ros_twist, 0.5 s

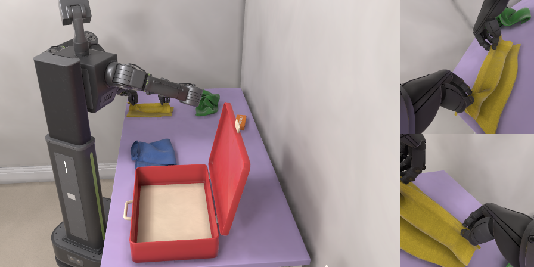R 488 -140 58, 13 7 -99, 88 44 14, 0, tips 14 37 102, 18 48 106, 3 49 107, -11 41 102, -24 43 92. L 409 -1 61, 14 -1 -99, -99 9 -14, 2, tips 14 -36 102, 17 -51 105, 3 -51 105, -11 -45 103, -24 -46 92. Base. Camera -1319 -1230 1097, 78 37 -51, 43 -90 0

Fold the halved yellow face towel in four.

right_twist: {linear: {x: 0.009, y: 0.006, z: 0.026}, angular: {x: 0.01, y: -0.04, z: -0.02}}
right_gripper: {position: 0.000}
right_thumb: {thumb_x: 0.000, thumb_y: 0.000, thumb_z: 0.000}
right_index: {index_x: 0.000, index_y: 0.000, index_z: 0.000}
right_middle: {middle_x: 0.000, middle_y: 0.000, middle_z: 0.000}
right_ring: {ring_x: 0.000, ring_y: 0.000, ring_z: 0.000}
right_little: {little_x: 0.000, little_y: 0.000, little_z: 0.000}
left_twist: {linear: {x: 0.008, y: 0.003, z: 0.021}, angular: {x: -0.01, y: -0.02, z: -0.10}}
left_gripper: {position: 0.000}
left_thumb: {thumb_x: 0.000, thumb_y: 0.000, thumb_z: 0.000}
left_index: {index_x: 0.000, index_y: 0.000, index_z: 0.000}
left_middle: {middle_x: 0.000, middle_y: 0.000, middle_z: 0.000}
left_ring: {ring_x: 0.000, ring_y: 0.000, ring_z: 0.000}
left_little: {little_x: 0.000, little_y: 0.000, little_z: 0.000}
cmd_vel: {linear: {x: 0.000, y: 0.000}, angular: {z: 0.000}}
